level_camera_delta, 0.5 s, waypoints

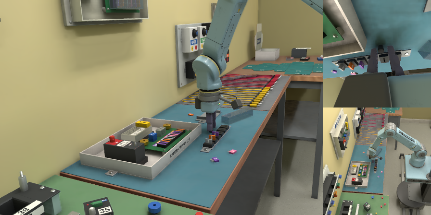R 135 324 900, 0 100 0, 47 0 88, 22. Base. Camera 342, -2 27 96, 100 6 0

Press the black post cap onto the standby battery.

R501507502500500500500
